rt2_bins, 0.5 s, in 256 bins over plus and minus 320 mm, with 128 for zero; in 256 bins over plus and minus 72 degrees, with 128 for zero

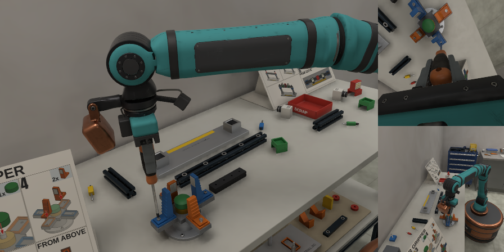R 448 694 221, 0 0 -100, -93 36 0, 31. Camera -116 944 620, 75 -47 -47, -57 -81 -9

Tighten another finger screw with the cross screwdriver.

0 129 129 128 128 128 231 204
